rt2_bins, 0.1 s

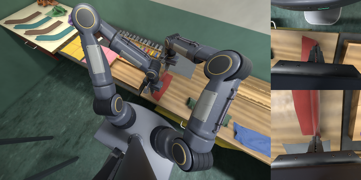R 525 35 880, -1 -19 -98, 6 98 -19, 2. L 299 51 880, -1 -19 -98, 6 98 -19, 3. Base. Head 30 66. Camera 24 31 1464, 35 20 -92, 50 -87 0

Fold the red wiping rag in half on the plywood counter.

0 128 134 122 126 128 128 249 128 134 122 127 128 128 255 128 128 128 128 128
